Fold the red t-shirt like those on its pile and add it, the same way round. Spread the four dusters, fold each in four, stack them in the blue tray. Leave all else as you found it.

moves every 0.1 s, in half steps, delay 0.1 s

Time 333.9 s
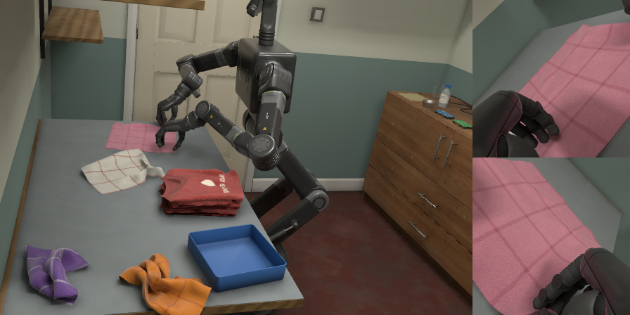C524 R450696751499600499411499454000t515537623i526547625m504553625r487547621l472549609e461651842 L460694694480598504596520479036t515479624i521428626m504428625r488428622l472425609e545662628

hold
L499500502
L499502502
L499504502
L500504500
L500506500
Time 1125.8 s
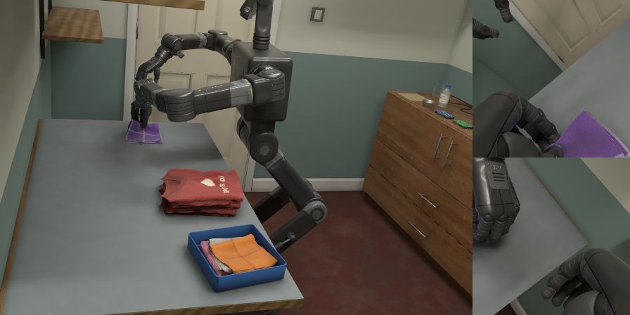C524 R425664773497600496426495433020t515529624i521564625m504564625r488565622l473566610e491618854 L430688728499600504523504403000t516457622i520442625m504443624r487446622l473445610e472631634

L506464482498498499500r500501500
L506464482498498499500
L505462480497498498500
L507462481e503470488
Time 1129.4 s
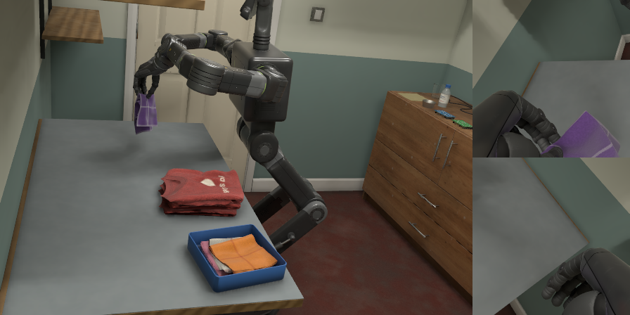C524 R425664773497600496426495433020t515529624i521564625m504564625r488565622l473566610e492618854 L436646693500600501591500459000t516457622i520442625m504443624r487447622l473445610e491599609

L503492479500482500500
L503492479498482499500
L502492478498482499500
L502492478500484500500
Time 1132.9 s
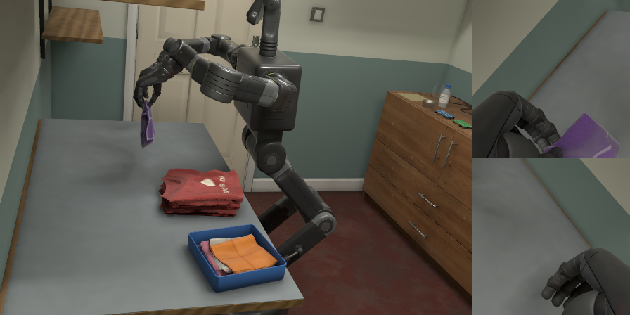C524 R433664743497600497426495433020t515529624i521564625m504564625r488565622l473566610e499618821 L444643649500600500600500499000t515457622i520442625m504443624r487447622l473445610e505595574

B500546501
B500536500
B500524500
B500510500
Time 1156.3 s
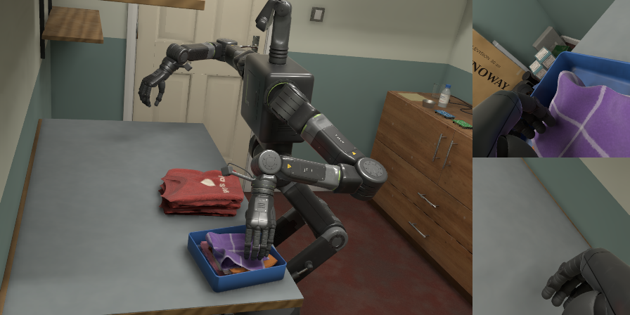C524 R438664724497600497426495433020t515529624i521564625m504564625r488565622l473566610e503618805 L534687525500600500503500600064t515493624i521414625m504414625r487413622l473412609e612646566

L497506501
L497506501
L498504499e500508504
L498504499
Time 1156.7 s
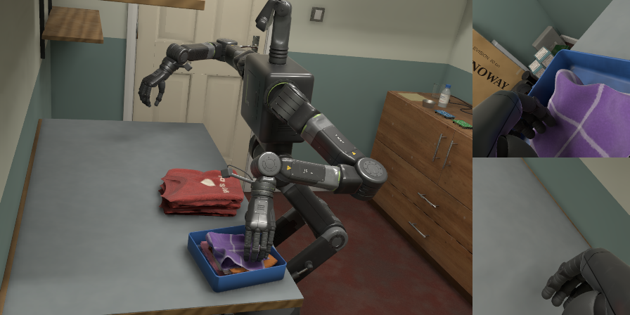C524 R438664724497600497426495433020t515529624i521564625m504564625r488565622l473566610e503618805 L534688525500600500503500600064t515493624i521414625m504414625r487413622l473412609e612647567

L498506499
L497506501
hold
hold
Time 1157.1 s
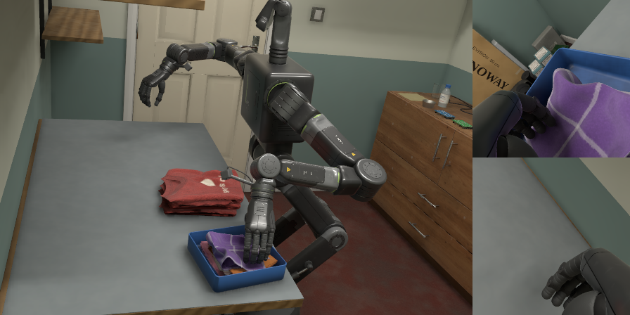C524 R438664724496600497426495433020t515529624i521564625m504564625r488565622l473566610e503618805 L534689525500600500503500600064t515493624i521414625m504414625r487413622l473412609e612648567

hold
L500500500
L499502502503498499500
L500502504504496500500
L499500506504494500500
L500500504504494500500
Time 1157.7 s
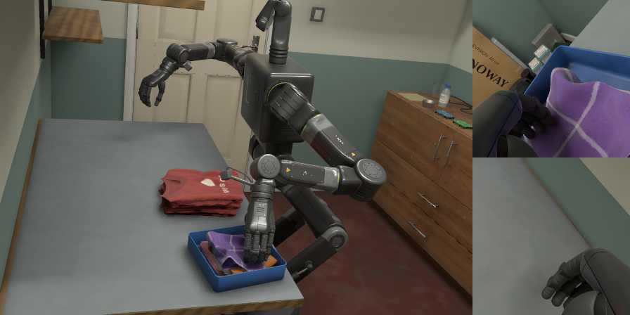C524 R438664724497600497426495433020t515529624i521564625m504564625r488565622l473566610e503618805 L534690526500600502501498600064t515493624i521414625m504414625r487413622l473412609e612648567

L499500506503494499500
L499502506501494498500
L499500506500494500500
L500500504500494500500m500501501e500492496
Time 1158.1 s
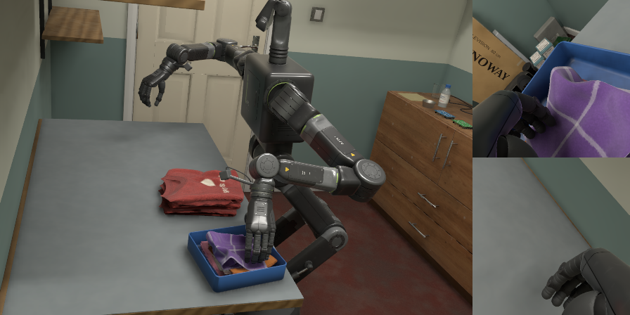C524 R438664724497600497426495433020t515529624i521564625m504564625r488565622l473566610e503618805 L535690527500600503497497600065t515493624i521413625m504413625r487413622l473412609e611648566

L500500504e501486494
L499500502e500492496
hold
hold
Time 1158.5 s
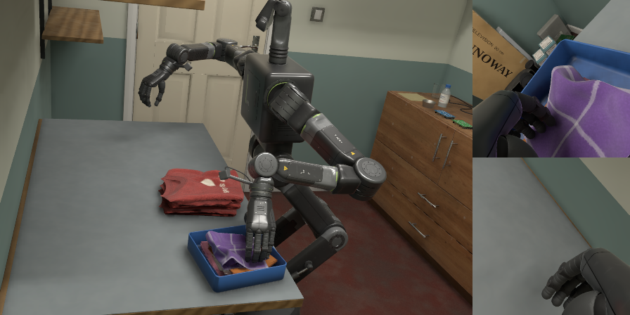C524 R438664724497600496426495433020t515529624i521564625m504564625r488565622l473566610e503618805 L535690528500600503495497600065t515493624i521413625m504413626r487413622l473412609e611646565

hold
Lm500502500
L499500502502498501500
L498500503502496501500m500502499
L499500506500494500500
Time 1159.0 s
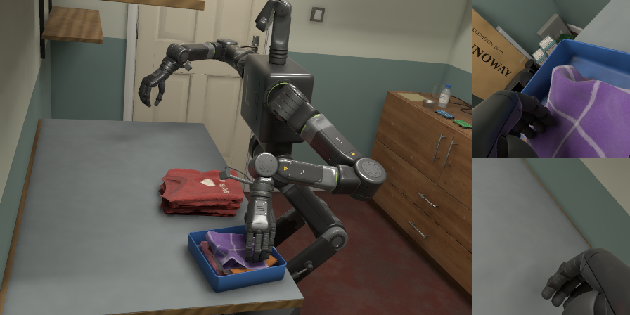C524 R438664724496600497426495433020t515529624i521564625m504564625r488565622l473566610e503618805 L535690528499600504494496600064t515493624i521413625m504413626r487413622l473412609e611646565

L499500506501494498500e498490492
L497500505501494498500e500482488
L497500505500494500500e497480489
L499500506500494500500e499480490
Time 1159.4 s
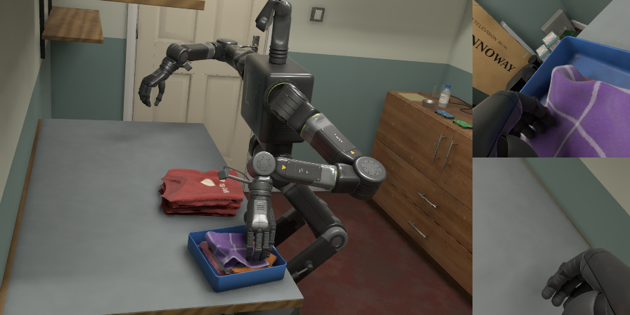C524 R438664724496600497426495433020t515529624i521564625m504564625r488565622l473566610e503618805 L535690529500600504489496599064t515493624i521414625m504414625r487413622l473412609e611644563

L499500506500494500500e499482490
L498500503500494500500e498488492
Lm500500501
L497500501
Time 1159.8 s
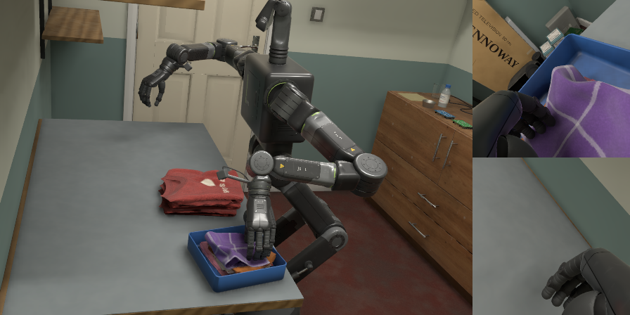C524 R438664724497600497426495433020t515529624i521564625m504564625r488565622l473566610e503618805 L535690530499600503486497599064t515493624i521414625m504414625r487413622l473412609e610641562

hold
hold
L500482500e500484496
L500466500501502498500e501474491
L500452500501508498500e506476497
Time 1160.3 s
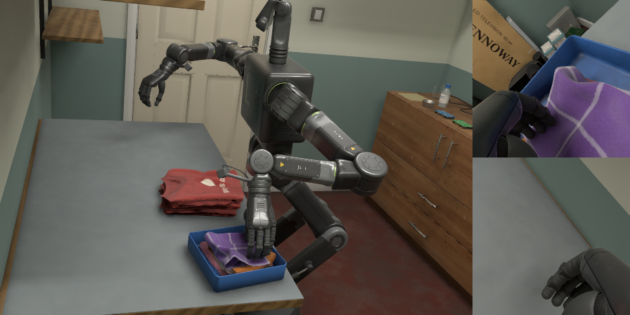C524 R438664724497600497426495433020t515529624i521564625m504564625r488565622l473566610e503618805 L535687530500600503486497599064t515493624i521414625m504414626r487413622l473412609e610639561

L501444498500514500500e514490508
L505444496500520500500m500499499e516500516
L506450494501524498500
L506450494500526500500
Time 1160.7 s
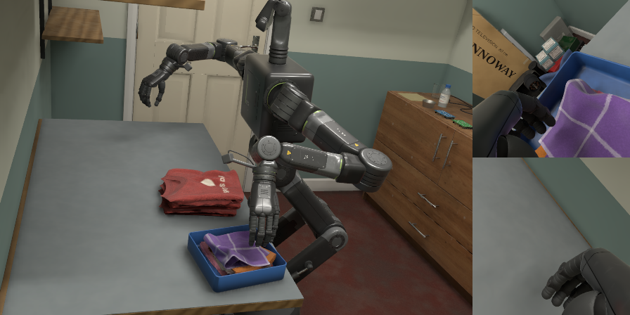C524 R438664724497600497426495433020t515529624i521564625m504564625r488565622l473566610e503618805 L536677529500600504497496600064t515493624i521414625m504414625r487413622l473412609e612637562

L509452493500528500500
L510452494500530500500
L511454493500530500500
L513458494500530500500e515510523
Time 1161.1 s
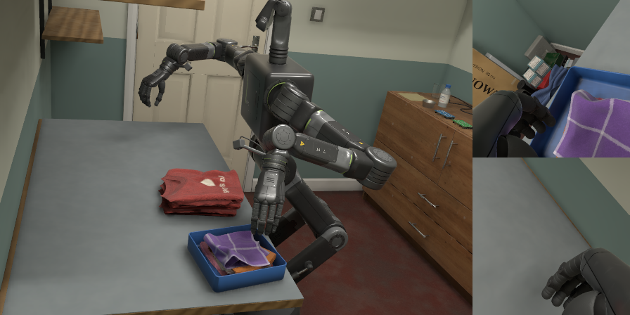C524 R438664724497600497426495433020t515529624i521564625m504564625r488565622l473566610e503618805 L538666528501600504520496598064t515493624i521414625m504413625r487413622l473412609e617637567

L513462494500528500500
L514468492500528500500
L514474492500526500500
L516480493500524500500
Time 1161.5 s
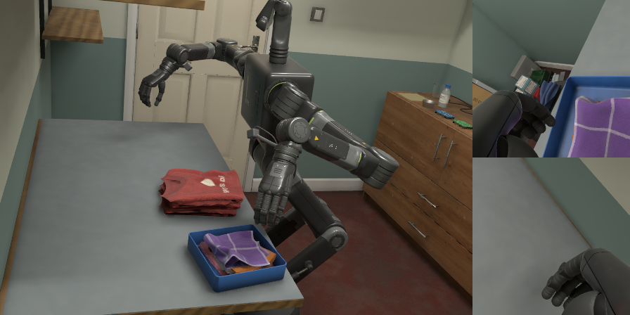C524 R438664724497600497426495433020t515529624i521564625m504564625r488565622l473566610e503618805 L541660527502600503539496592064t515493624i521414625m504413625r487413622l473412609e620638571

L515486495500522500500
L513490494500520500500
L510494494500518500500
hold
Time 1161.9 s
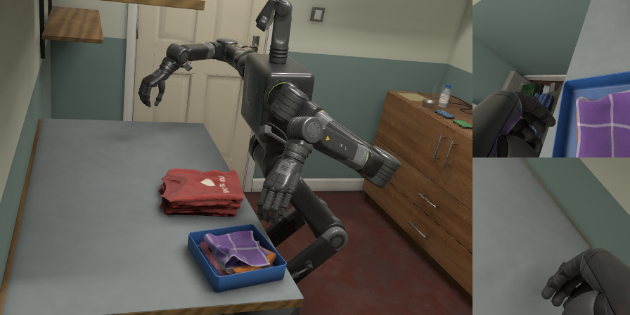C524 R438664724497600497426495433020t515529624i521564625m504564625r488565622l473566610e503618805 L545658525502600503552496586064t515493624i521414625m504413625r487413622l473412609e622639574

L501498498500504500500
L498498499
hold
hold
L494500503503492499500
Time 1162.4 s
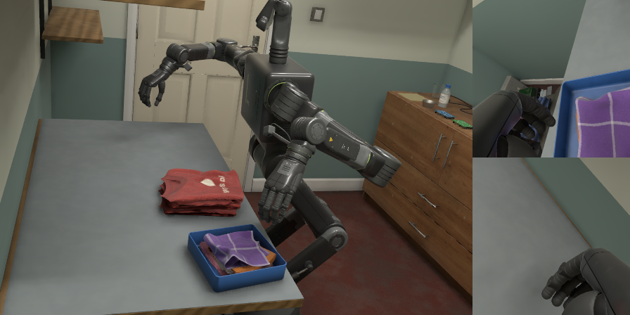C524 R438664724497600497426495433020t515529624i521564625m504564625r488565622l473566610e503618805 L545658525502600503553496585064t515493624i521414625m504413625r487413622l473412609e623639575

L487504506506484497500e490498482
L483508509509478496500
L481514509509474496500
L481522509511472497500
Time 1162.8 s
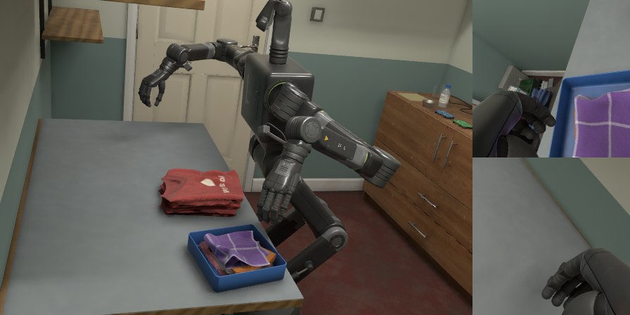C524 R438664724497600497426495433020t515529624i521564625m504564625r488565622l473566610e503618805 L543659527503600508543492590064t515493624i521414625m504413625r487413622l473412609e620637570

L482528508511470497500
L483536506511468497500
L481542505511468497500e478496475
L483548501512468495500e478498475
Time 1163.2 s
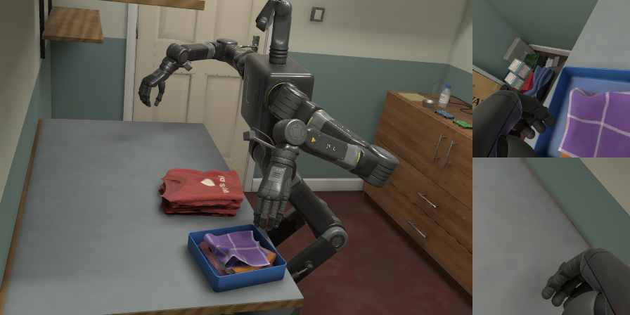C524 R438664724496600497426495433020t515529624i521564625m504564625r488565622l473566610e503618805 L540665529502599516522484596064t515493624i521414625m504413625r487413622l473412609e616635565

L484548500512468495500e478496475
L487550499511472497500e483494481
L487550499510476499500e486496485
L490552497507480500500e487504490
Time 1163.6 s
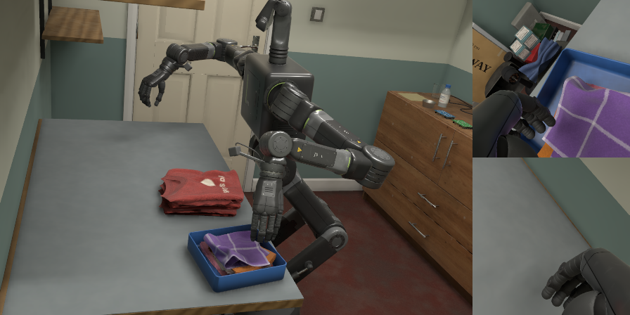C524 R438664724497600497426495433020t515529624i521564625m504564625r488565622l473566610e503618805 L537676529500597524502476597064t515493624i521414625m504413625r487413622l473412609e612634561

L490550497505486499500
L494532499503492499500
L496512500
hold
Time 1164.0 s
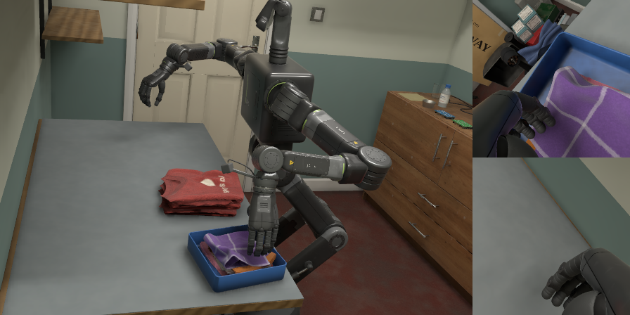C524 R438664724496600497426495433020t515529624i521564625m504564625r488565622l473566610e503618805 L535684529499596528493472596064t515493624i521414625m504413625r487413622l473412609e611635560

hold
hold
L500502500
L500504500
L498506499
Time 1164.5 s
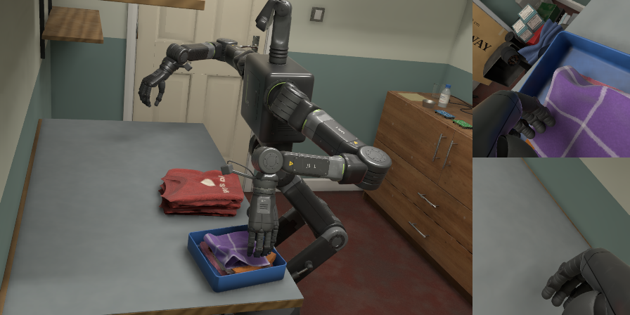C524 R438664724497600497426495433020t515529624i521564625m504564625r488565622l473566610e503618805 L535684529498596528493472596064t515493624i521414625m504413625r487413622l473412609e611635560

L498506499
L497508501
L499508502
L500508500501500503500
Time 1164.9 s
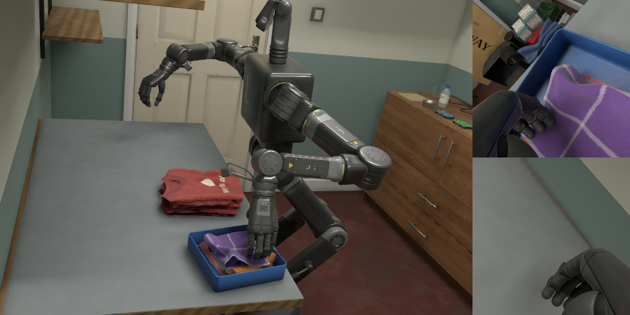C524 R438664724497600497426495433020t515529624i521564625m504564625r488565622l473566610e503618805 L535686529498596528493472596064t515493624i521414625m504413625r487413622l473412609e611635560

L498506499
L498502499500500500500
L497500501
hold
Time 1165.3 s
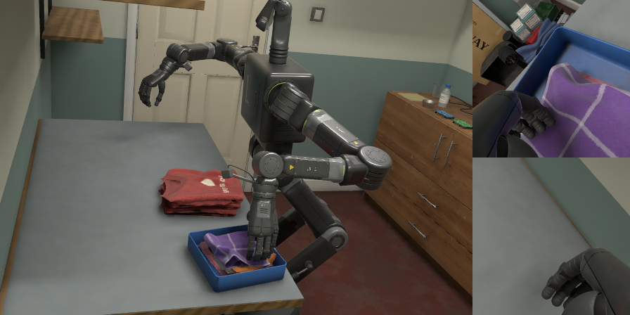C524 R438664724496600497426495433020t515529624i521564625m504564625r488565622l473566610e503618805 L535687529498596528493472596064t515493624i521414625m504413625r487413622l473412609e611635560

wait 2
L497498501
L498498503
L497498505500498500500
L496500507500496500500
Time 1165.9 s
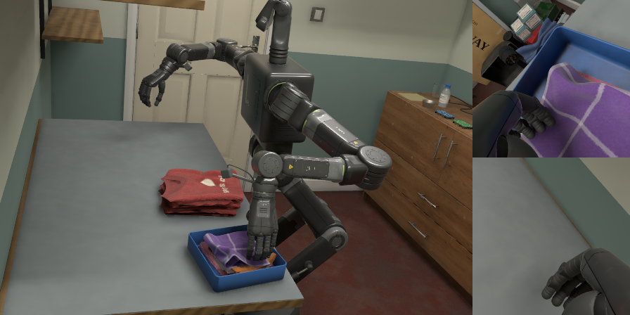C524 R438664724497600497426495433020t515529624i521564625m504564625r488565622l473566610e503618805 L535687529498596528493472596064t515493624i521414625m504413625r487413622l473412609e611635560

L496500507500496500500
L496500507500496500500
L496498507m500500501
L496498507500498500500
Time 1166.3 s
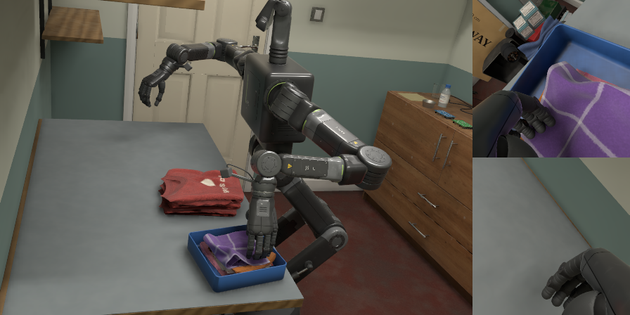C524 R438664724497600497426495433020t515529624i521564625m504564625r488565622l473566610e503618805 L535687531497596527490472596064t515493624i521414625m504413625r487413622l473412609e611635560

Lm500501501
L497500501m500501500
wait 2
L499500497
L500500496500502500500
